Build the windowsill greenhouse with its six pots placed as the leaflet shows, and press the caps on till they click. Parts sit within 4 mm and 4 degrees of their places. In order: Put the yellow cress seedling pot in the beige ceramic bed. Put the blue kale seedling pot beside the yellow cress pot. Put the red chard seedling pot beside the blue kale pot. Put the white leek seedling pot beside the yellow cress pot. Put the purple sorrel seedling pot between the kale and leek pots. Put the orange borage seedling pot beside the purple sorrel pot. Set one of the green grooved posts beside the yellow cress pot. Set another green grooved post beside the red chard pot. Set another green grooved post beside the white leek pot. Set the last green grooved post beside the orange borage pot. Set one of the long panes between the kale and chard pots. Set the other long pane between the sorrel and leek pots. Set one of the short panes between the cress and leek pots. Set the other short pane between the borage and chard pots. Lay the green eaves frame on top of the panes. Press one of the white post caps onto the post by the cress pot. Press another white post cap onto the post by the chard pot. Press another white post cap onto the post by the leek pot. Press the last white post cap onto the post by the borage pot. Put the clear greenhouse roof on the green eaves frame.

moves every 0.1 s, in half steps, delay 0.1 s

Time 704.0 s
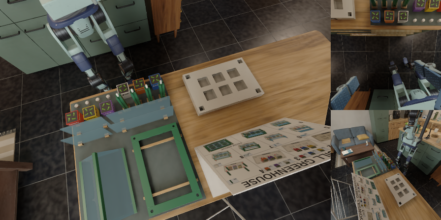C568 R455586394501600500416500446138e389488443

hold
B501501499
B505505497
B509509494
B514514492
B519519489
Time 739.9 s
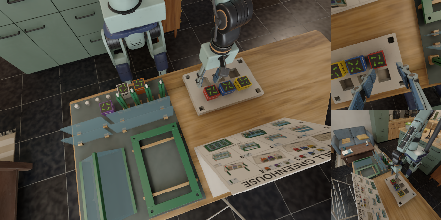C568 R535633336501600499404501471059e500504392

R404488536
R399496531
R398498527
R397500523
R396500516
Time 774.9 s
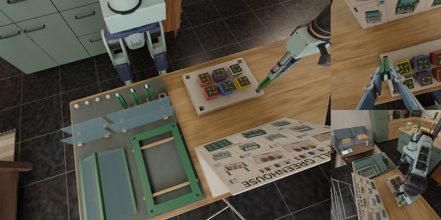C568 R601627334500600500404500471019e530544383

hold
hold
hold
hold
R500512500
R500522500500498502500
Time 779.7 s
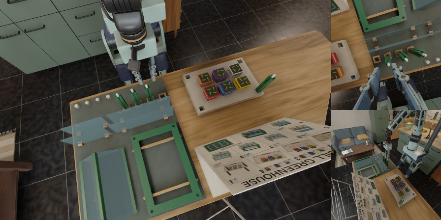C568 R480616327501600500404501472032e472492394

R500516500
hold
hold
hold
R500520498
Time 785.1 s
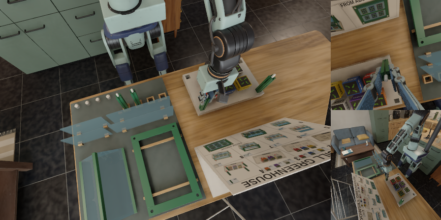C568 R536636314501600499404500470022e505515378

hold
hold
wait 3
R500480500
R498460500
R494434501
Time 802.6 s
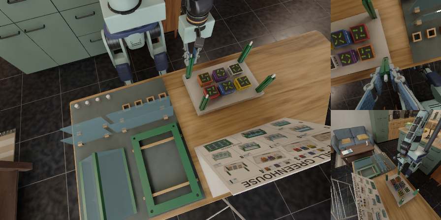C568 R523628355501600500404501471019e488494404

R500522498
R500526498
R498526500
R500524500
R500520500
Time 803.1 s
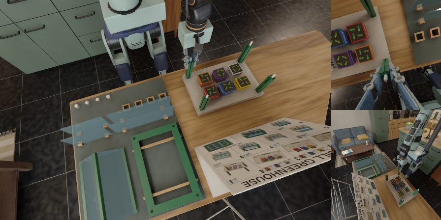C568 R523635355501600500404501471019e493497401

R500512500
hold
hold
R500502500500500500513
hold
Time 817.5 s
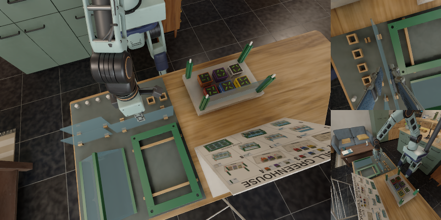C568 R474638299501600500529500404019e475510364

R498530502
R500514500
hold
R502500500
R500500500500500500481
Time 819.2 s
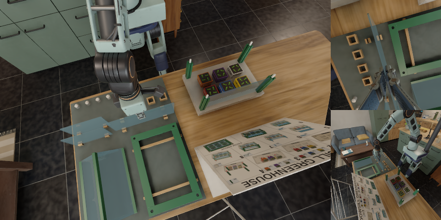C568 R476630301500600499529499404002e475504371

R566438552
R575454560
R582462565
R584468567
R584472567
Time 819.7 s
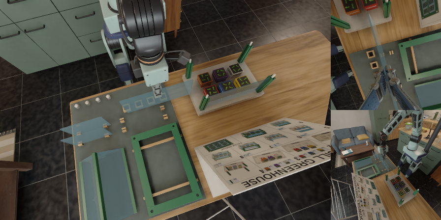C568 R496616316500600499529500404002e477496388

R584474567e512486549
R582474567
R585472570
R582474567
R582476565
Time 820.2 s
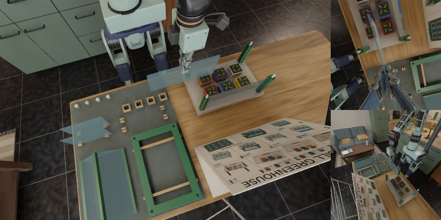C568 R519608336500600500529500404002e480492399

R584476565
R582474567
R585474570
R584478567
R578486564
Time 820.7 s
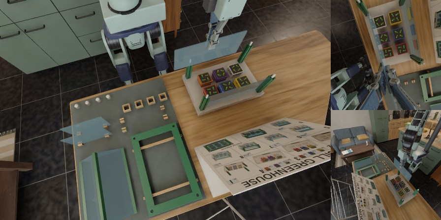C568 R542601354499600500529500404002e483492405

R568500554
R548514539
R527526521
R507530507
R500520500500500498500
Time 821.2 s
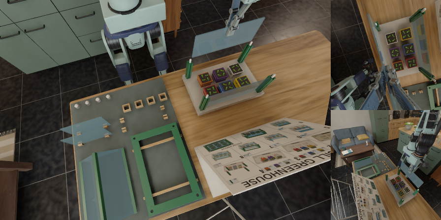C568 R555604365499600500529500404002e490495406

hold
hold
hold
R502510500
R502520500e513504504
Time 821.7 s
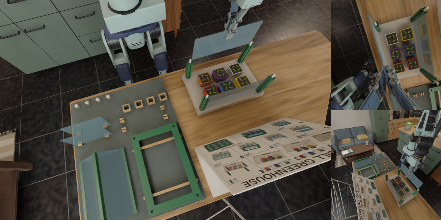C568 R556607365500600500529500404002e490495405

R502526500
R500526500498500500500
R498530500
R500536500
R500544500
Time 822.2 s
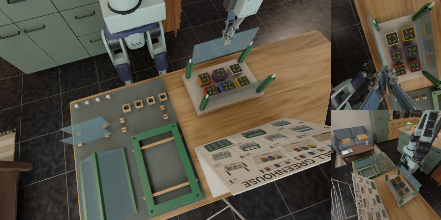C568 R556616365500600499529499404002e495497405

R500550500
R498556500
R500554500
R500552502
R500548500
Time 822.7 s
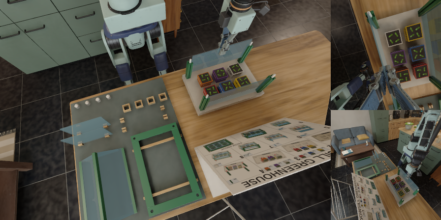C568 R556630365500600500529500404002e501502401

R500536500
R498524500
R500512500
R500504500
hold
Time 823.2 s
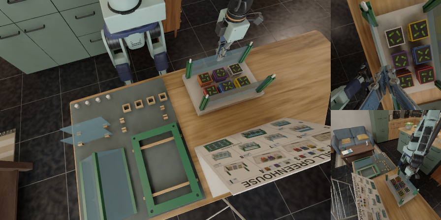C568 R556636365500600499529499404002e504504400

hold
R500502500500500500510
hold
hold
hold
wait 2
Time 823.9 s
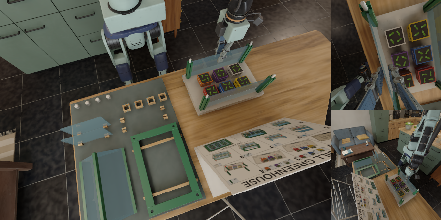C568 R556636365500600499529499404016e504504400

hold
R500480500
R498460500
R485442493
R469432482
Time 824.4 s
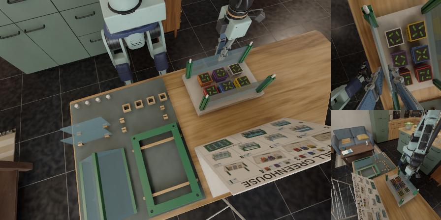C568 R555630365500600499529499404016e500501401

R444438470
R424456460
R412476454
R411490452e462486497
R409498452
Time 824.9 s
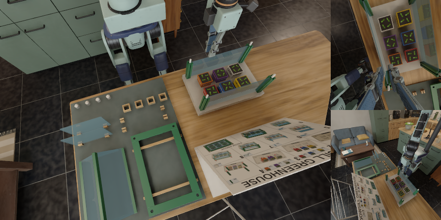C568 R536618355501600499529499404016e485493402

R409502454
R405504451
R407504451
R409502452
R407502451
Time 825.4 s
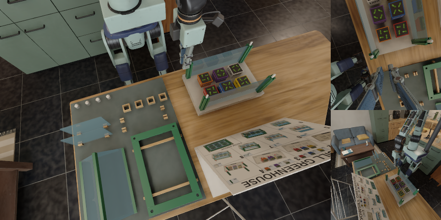C568 R511619342501600499529499404016e476491398

R409504454
R409504454
R409504452
R411504452500500502503
R409504454e491508470
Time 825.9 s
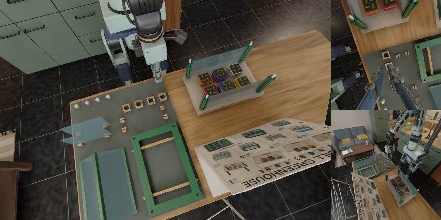C568 R485620329501600500529499404016e470492392

R407502451e491510468
R407502451
R405504451
R409504454500500500500
R409504452
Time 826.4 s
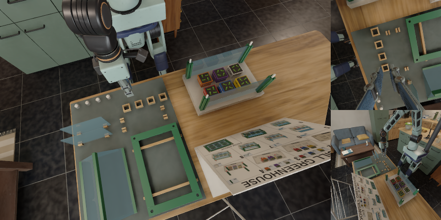C568 R460621315501600500529500404019e465496381

R407504451
R409504452
R409504452e475528455
R409504454e473530455
R409506454e467532454
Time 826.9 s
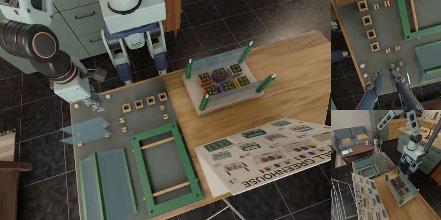C568 R432622301501600500529500404019e457503368

R414510457
R433516464
R453518476
R478522488
R494524497
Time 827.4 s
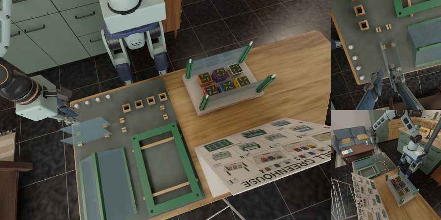C568 R416626292501600500529500404019e449511359

R500518500
R500506500
hold
hold
R500516500
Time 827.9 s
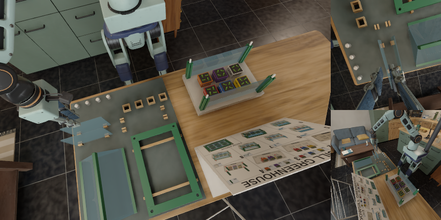C568 R416628292500600499529499404019e449512358

R500532500
R502546500
R502552500
R500546500
R500532500
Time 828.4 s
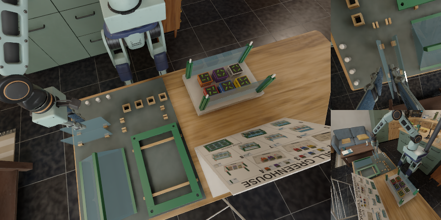C568 R416640292500600500529500404019e448516354

R500514500
R500504502
hold
R500500500500500500481
hold
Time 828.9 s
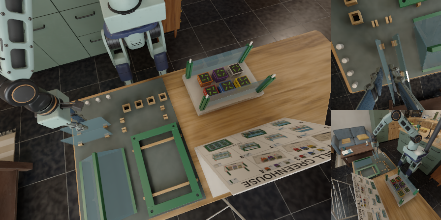C568 R416642292500600500529499404019e448517353

hold
hold
hold
hold
hold
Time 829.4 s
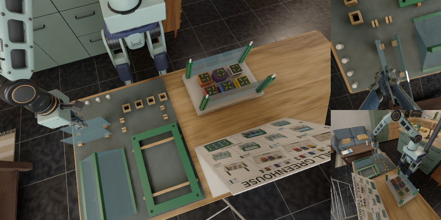C568 R416642292500600500529500404002e448517353

hold
R500480500
R504458501
R517436509500504500500e521466530
R531422520500508500500e531456542
R551428533502512500500
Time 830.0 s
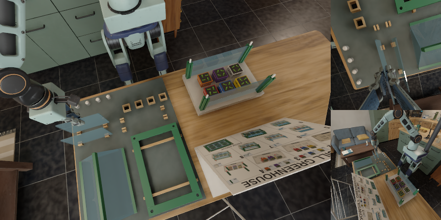C568 R421627295500600499525499403002e452510360

R568438542502516500500
R581456547502518500500
R585470549502520500500
R591476550502522500500
R593480551502524498500
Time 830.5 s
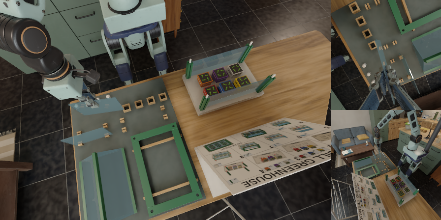C568 R441617307500600499509499400002e462498377

R595482549500524498500
R593482547500524498500
R592480544502526498500
R592482542502526500500
R596482543502526500500
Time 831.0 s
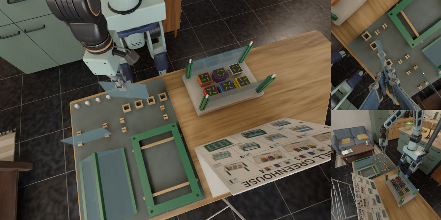C568 R467612320500600499485499401002e467492392

R596482543500526498500
R596482541500528498500e516492535
R597480537500528498500
R599482535502528498500
R597482537502528498500
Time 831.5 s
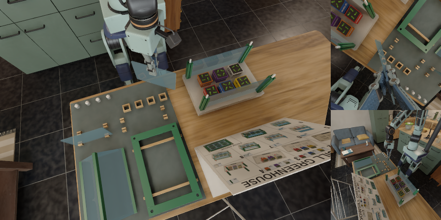C568 R494607331500600500459500409002e471490401

R597482535500526500500
R598482533500526500500
R600482532500528498500
R598482529500528498500
R601482528500528498500
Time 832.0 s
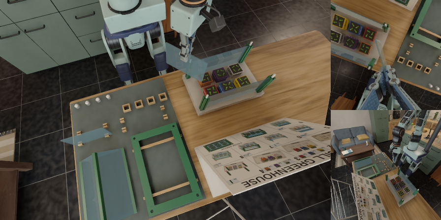C568 R521602340500600500437500422002e478491404

R601484528500528498500
R599484525500526498500
R601482524500526498500
R601482524500526498500e556524506
R602482522500524498500
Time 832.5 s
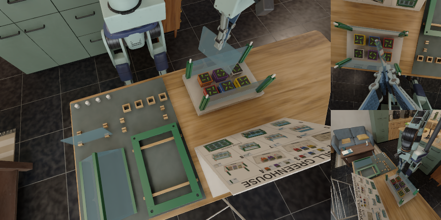C568 R549597347500600500419500441002e491495404

R602482520500524498500
R602484518500524500500
R601486517498522500500
R603490516498522498500
R601502513501520496500
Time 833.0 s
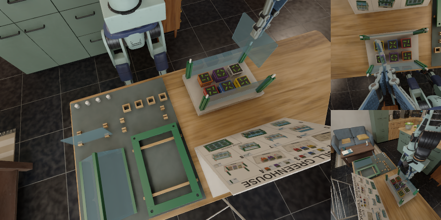C568 R578593353500600500408500460002e509507403

R593518512500518498500
R572538508500514498500
R548552506500508498500
R522550500
R504540499
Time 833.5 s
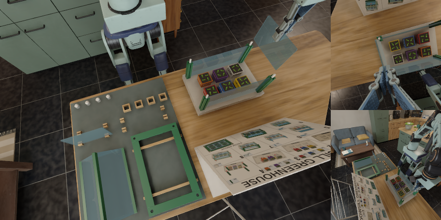C568 R595603355500600501404500471002e521520400

R498522500
hold
hold
R500500500
R500502500
R500510500498502500500
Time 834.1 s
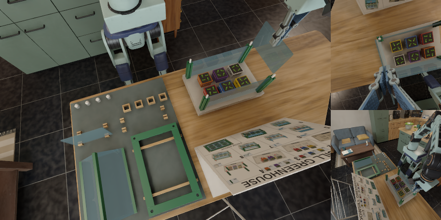C568 R594606355501600501404501470002e522520400

R500520500
R500524500
R500524500
R500528500
R500536500
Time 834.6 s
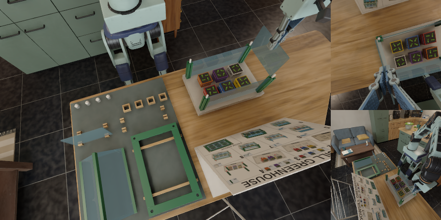C568 R595611355501600500404501471002e523521401

R500548500
R500554500
R500554500e514518502
R498556500e514518502
R500554500e513518498
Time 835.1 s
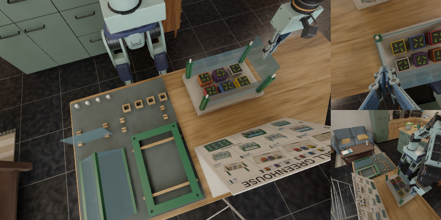C568 R595625355501600500404500471002e526526400

R500550502e511518496
R500536500e509514497
R498524500e506510499
R500512500
hold
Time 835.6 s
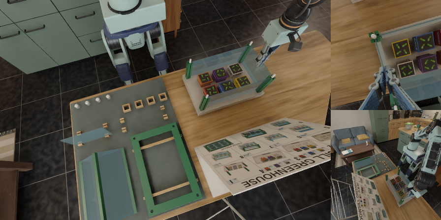C568 R594636355501600500404501471002e528530400

hold
R500500500500500500510
hold
hold
hold
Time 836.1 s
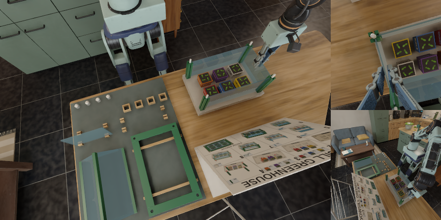C568 R595636355501600500404501471016e528530400

hold
hold
R500480500
R498456498
R487432494500496498500
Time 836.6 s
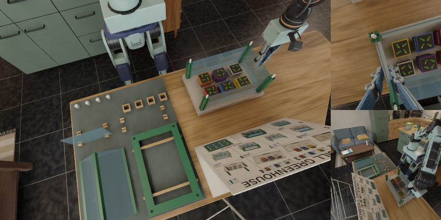C568 R594629355501600500404501471016e527527400

R471422489500494500500
R447430479500490500500
R422448468502484502500
R406468459502480502500
R400488458500478502500
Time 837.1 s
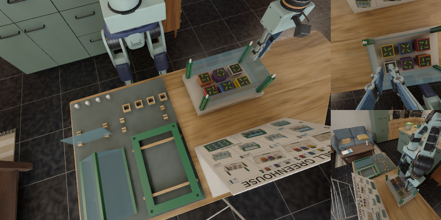C568 R578615348501600500408501460016e514513399

R400500458500476502500
R400502458500474502500e454468486
R398504458500474502500e456472486
R399504460502474500500e456476484
R402504459502474500500e457480480
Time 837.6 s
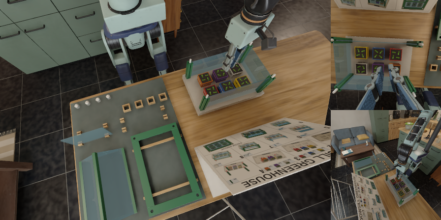C568 R550616336502600500421501439016e500503395

R398504456500472502500
R398504458500472502500
R400504458500472502503
R398506458500472502503
R402504459500472502500
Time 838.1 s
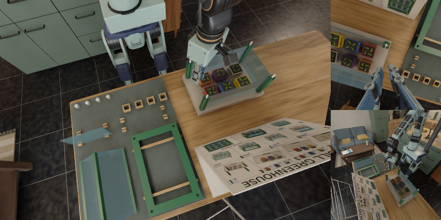C568 R522617324501600500440501420019e488499389

R398504458500470502500
R398504458500470500500
R398506458500470500500
R398504456500470502500
R402504459500472502500e474504475
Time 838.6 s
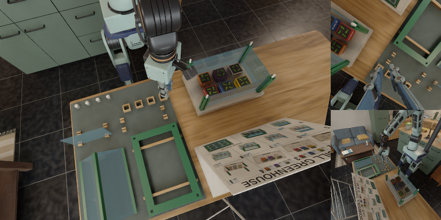C568 R494619313501600500465501406019e477498382

R398504458500472502500
R398506458498472502500
R398506458498470500500
R400504458500472500500
R400504458500474502500
